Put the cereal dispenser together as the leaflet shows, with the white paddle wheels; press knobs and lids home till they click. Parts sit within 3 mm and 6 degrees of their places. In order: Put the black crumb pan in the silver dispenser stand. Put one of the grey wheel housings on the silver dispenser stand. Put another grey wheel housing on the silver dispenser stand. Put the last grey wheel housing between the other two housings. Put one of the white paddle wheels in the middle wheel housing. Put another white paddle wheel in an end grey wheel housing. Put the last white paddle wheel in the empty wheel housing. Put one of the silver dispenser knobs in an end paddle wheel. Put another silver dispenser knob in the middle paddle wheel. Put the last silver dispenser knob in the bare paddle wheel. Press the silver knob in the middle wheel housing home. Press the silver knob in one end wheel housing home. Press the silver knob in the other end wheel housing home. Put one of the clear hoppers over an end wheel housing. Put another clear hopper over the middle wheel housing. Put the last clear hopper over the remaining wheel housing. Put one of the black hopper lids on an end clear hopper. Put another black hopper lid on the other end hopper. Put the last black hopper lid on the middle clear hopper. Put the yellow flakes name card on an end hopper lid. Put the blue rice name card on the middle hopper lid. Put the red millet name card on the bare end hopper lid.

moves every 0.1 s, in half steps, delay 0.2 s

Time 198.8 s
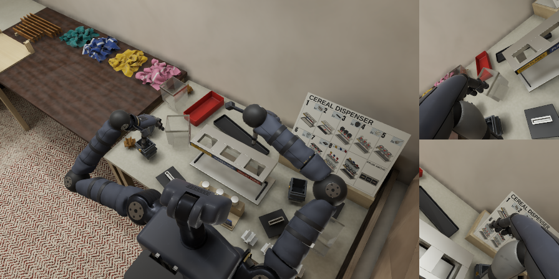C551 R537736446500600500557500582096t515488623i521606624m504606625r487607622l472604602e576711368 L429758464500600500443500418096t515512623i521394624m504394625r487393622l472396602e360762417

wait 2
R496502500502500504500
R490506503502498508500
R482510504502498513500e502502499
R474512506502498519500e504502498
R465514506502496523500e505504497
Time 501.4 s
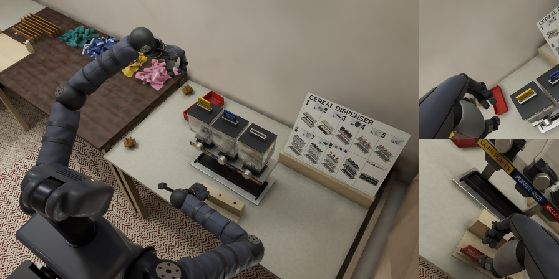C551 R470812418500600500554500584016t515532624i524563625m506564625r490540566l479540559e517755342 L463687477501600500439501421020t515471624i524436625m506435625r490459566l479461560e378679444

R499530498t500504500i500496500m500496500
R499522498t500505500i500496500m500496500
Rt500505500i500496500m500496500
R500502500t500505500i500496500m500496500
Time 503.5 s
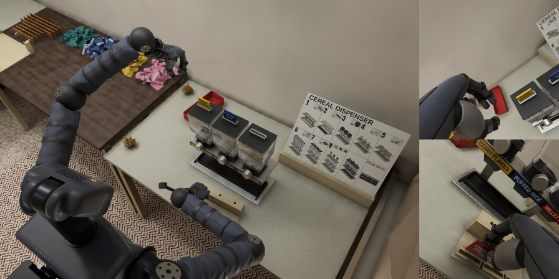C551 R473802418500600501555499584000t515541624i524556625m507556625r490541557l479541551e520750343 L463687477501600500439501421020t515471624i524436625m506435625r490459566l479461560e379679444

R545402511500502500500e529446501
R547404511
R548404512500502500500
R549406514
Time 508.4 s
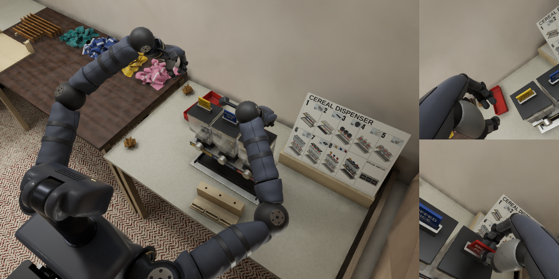C551 R533725442501600504562496579005t516538624i524559625m507559625r490543556l478542551e530708347 L463687477501600500439501421020t515471624i524436625m506435625r490459566l479461560e378679444

R495432494r500498506l500499504
R487440482r500499504l501497504
R477460467r500500503l501498504
R466486448498498501500r500500502l500500503
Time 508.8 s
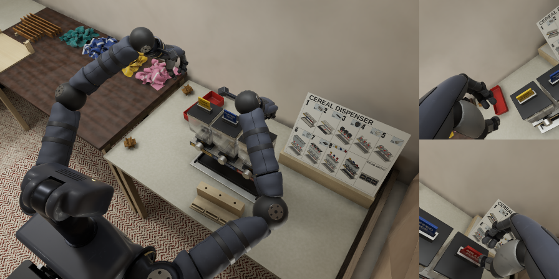C551 R531711440501600504561496579020t515530624i524564625m507565625r490541561l479540556e529701348 L463687477501600500439501421020t515471624i524436625m506435625r490459566l479461560e378679444

R455506430r500500502l500500503
R448520420498498501500r500500502
R445526418496498502500r500500502
R445528422496498502500r500500502e520514455
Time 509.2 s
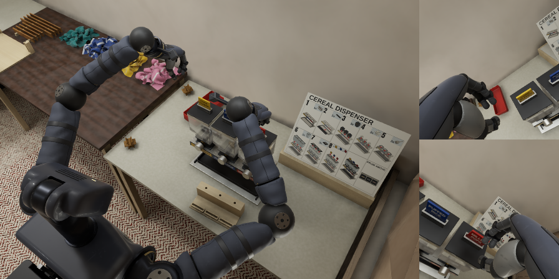C551 R522712427501600504561496579020t515530624i524565625m507565625r490540564l478539559e534703340 L463687477501600500439501421020t515471624i524436625m506435625r490459566l479461560e378679444

R447528428r500500502e518512458
R459522442498498501500e512512470
R472516460e508500476
R486510480e506496484
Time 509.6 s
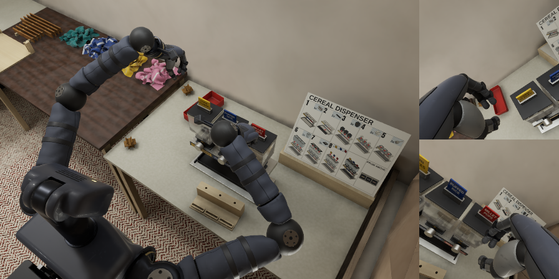C551 R511718411501600503559497580020t515530624i524565625m507565625r490540566l478539559e538706332 L463687476501600500439501421020t515471624i524436625m506435625r490459566l479461560e379679444

hold
hold
R500500500
hold
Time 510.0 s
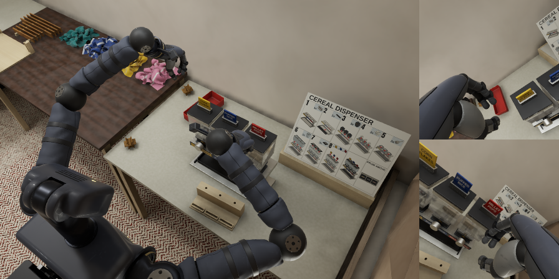C551 R510718410501600502559498580020t515530624i524565625m507565625r490540566l478539559e538706330 L463687477501600500439501421020t515471624i524436625m506435625r490459566l479461560e379679444

hold
hold
hold
hold
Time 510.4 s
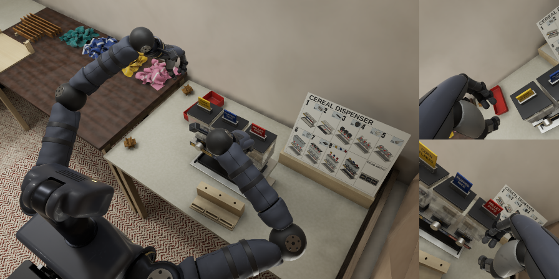C551 R510718409501600502559498580020t515530624i524565625m507565625r490540566l478539559e538706330 L463687476501600500439501421020t515471624i524436625m506435625r490459566l479461560e379679444

hold
hold
hold
hold
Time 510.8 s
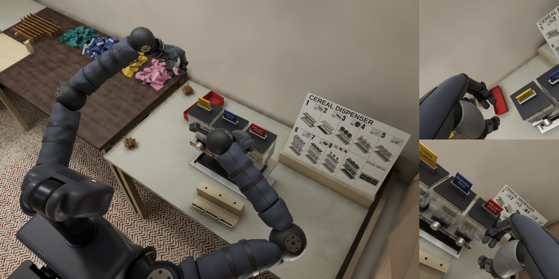C551 R510718410501600502559498580020t515530624i524565625m507565625r490540566l478539559e538706330 L463687477501600500439501421020t515471624i524436625m506435625r490459566l479461560e379679444

done
